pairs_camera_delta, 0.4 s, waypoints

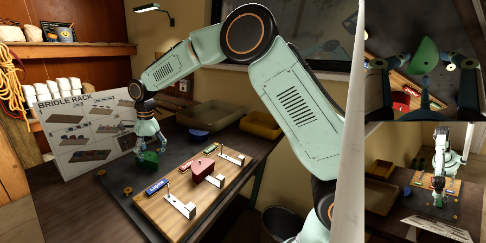R -132 121 658, -1 92 40, 41 -36 84, 70, tips 0 -43 146, 38 21 146, -37 21 146. Base. Camera 446, 0 -91 -41

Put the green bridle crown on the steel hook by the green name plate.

position x=+0 y=+21 z=+9 grip=+1 thumb thumb_x=+0 thumb_y=+0 thumb_z=+0 index index_x=+0 index_y=+0 index_z=+0 middle middle_x=+0 middle_y=+0 middle_z=+0 | base forward=+0 left=+0 turn_left=+0.0
